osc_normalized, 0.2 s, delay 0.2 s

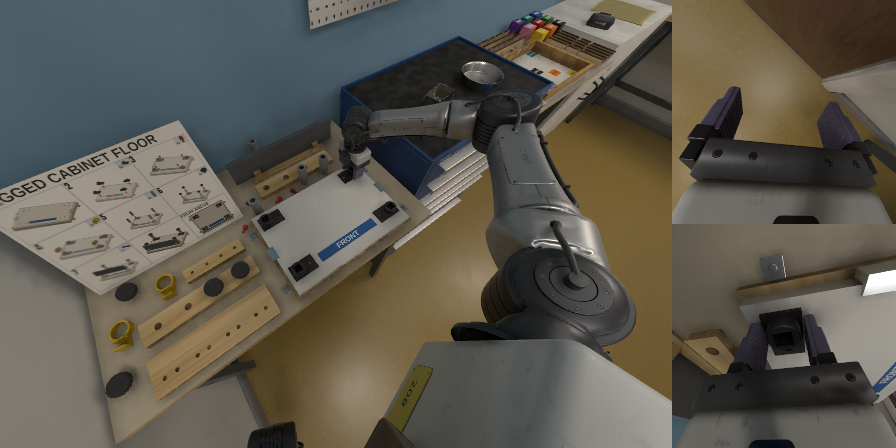R 481 -490 889, 0 0 -100, -97 26 0, 47. L 78 362 393, -31 43 -84, 93 31 -19, 94. Base. Head -51 62. Camera 200 -50 1470, 30 -37 -88, -78 -63 0

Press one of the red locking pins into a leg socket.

[0.026, 0.039, 0.204, -0.010, -0.032, 0.147, 0.01, 0.000, 0.000, 0.000, 0.000, 0.000, 0.000, -1.00, 0.000, 0.000, 0.000, 0.000, 0.000]
